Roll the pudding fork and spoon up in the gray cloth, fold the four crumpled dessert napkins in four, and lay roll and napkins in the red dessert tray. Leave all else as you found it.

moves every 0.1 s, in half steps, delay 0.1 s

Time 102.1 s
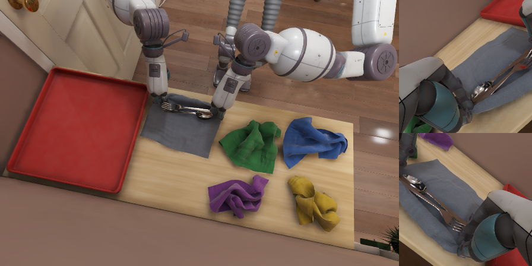C574 R470688341500600501493501400000t522548655i530564655m505561655e417653467 L522683327500600500538500593000t521449651i530432654m506435652e644658358

Rt502522492i499488495m501494497
R497508499t503532487i499483492m501491495
Ri499485493m501491495
hold
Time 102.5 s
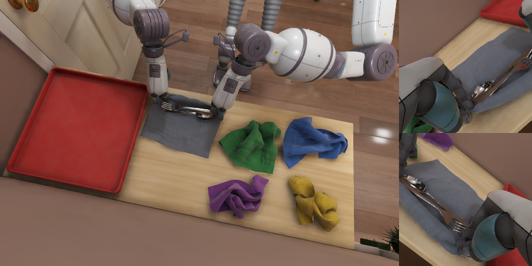C574 R470688341500600501493501400000t521550654i533558653m505560655e417653467 L522683327500600500538500593000t521449651i530432654m506435652e644658358

R498508501i495489494
R500510500
hold
hold
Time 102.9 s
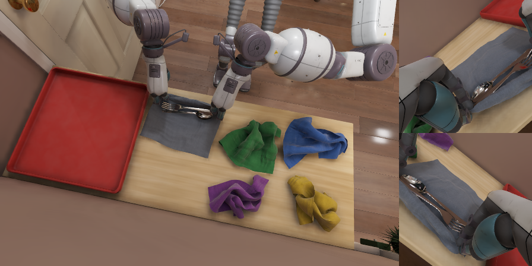C574 R470689341500600501493501400000t520553654i531562654m506561655e417653467 L522683327500600500538500593000t521449651i530432654m506435652e644658358

hold
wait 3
R499500498
R499498498
R499494496
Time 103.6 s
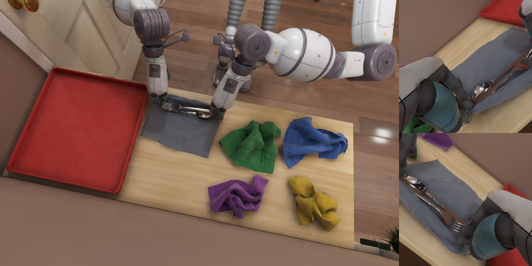C574 R470688341500600501493501400000t520554653i531562655m506561655e417653467 L522683327500600500538500593000t521449651i530432654m506435652e644658358

R499488496
R499482496
R499480496
R499484496
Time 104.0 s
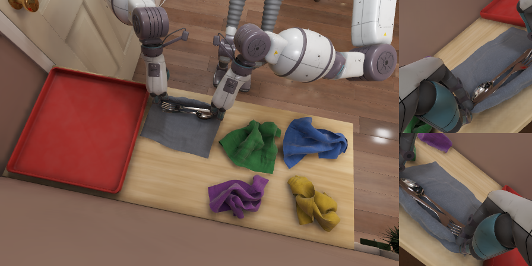C574 R470685340500600501493501400000t520554653i531562655m506561655e417653465 L522683327500600500538500593000t521449651i530432654m506435652e644658358

R501488496
hold
hold
R500500500
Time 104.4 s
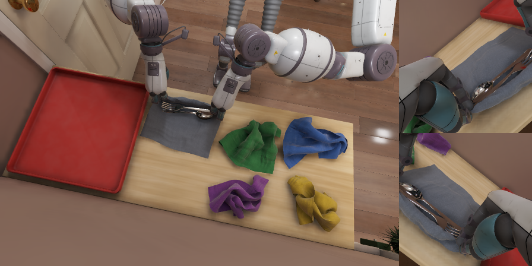C574 R470684339500600501493501400000t520554653i531562655m506561655e417652464 L522683327500600500538500593000t521449651i530432654m506435652e644658358

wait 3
R499496498 L499496498
R496492495 L500494494
R495490493 L499490492
R497488491 L500488489
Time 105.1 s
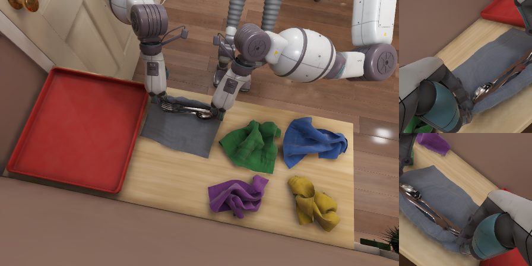C574 R470683339500600501493501400000t520554653i531562655m506561655e417652464 L522683326500600500538500593000t521449651i530432654m506435652e643657358

R496486489 L498486488
R495484487 L500484487
R495484487 L498484488
R496486489 L500484487
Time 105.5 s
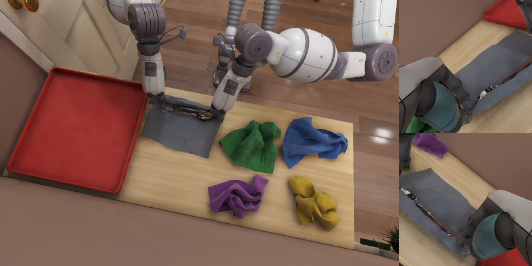C574 R469680336500600501493501400000t520554653i531562655m506561655e417652461 L521680324500600500538500593000t521449651i530432654m506435652e643656357

R496486489 L498486488
R495486491 L500488489
R497488491 L498490490
R497492492 L499492492
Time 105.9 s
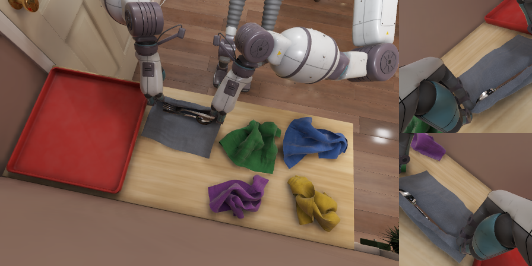C574 R468677335500600501493501400000t520554653i531562655m506561655e417652459 L521677321500600500538500593000t521449651i530432654m506435652e642654356

L499494496
hold
hold
hold
hold
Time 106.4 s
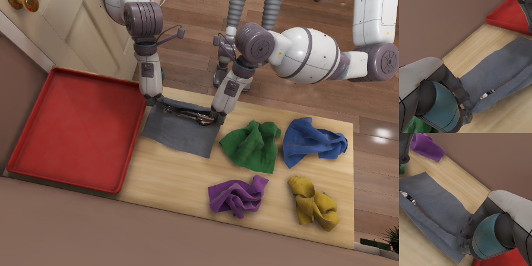C574 R468676334500600501493501400000t520554653i531562655m506561655e417652458 L521676320500600500538500593000t521449651i530432654m506435652e642654355

R500498500
hold
hold
hold
R498500494 L500502494
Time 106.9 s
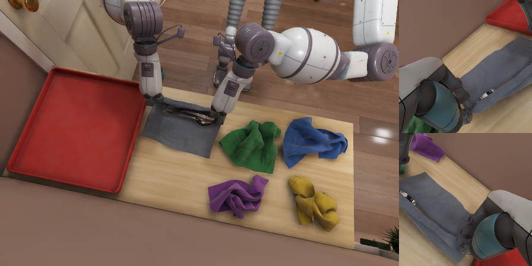C574 R468676334500600501493501400000t520554653i531562655m506561655e417652458 L521676320500600500538500593000t521449651i530432654m506435652e642654355

R496502489 L497504486
R496506482 L495504481
R497508480 L494504477
R496508478 L495506474e498492494
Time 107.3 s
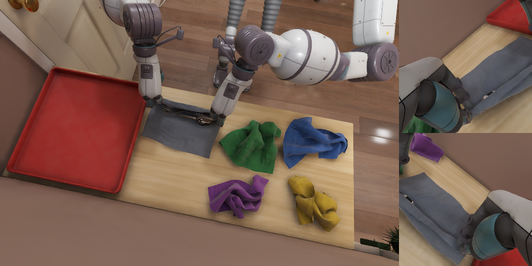C574 R467676332500600501493501400000t520554653i531562655m506561655e418652456 L521677318500600500538500593000t521449651i530432654m506435652e641654355

R496508478 L495508474
R494508479 L495508476
R495510481 L494508479
R496512482498500501500 L495510481
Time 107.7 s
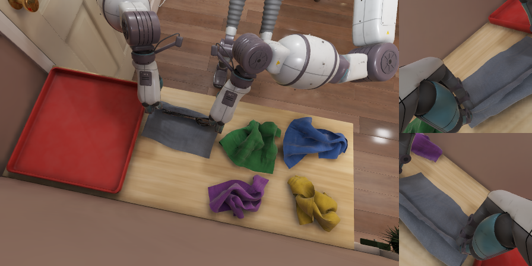C574 R466678327500600501493501400000t520554653i531562655m506562655e419654453 L519678313500600500538500593000t521449651i530432654m506435652e640653354

R496516484 L496516482
R496518484 L496520482
R496522484 L496522482
R496524484 L496520482
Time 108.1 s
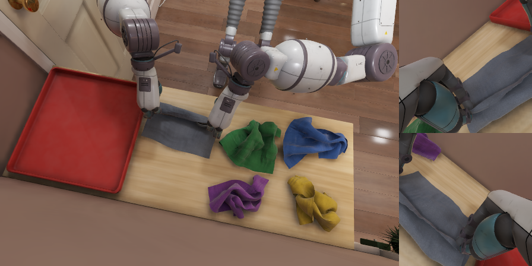C574 R465681324500600501493500400000t520554653i531562655m506562655e421656451 L518681309500600500538500593000t521449651i530432654m506435652e639653355

R497522486 L496520484
R498518488 L498516488
R499514492 L497514492
R499508496 L498508494
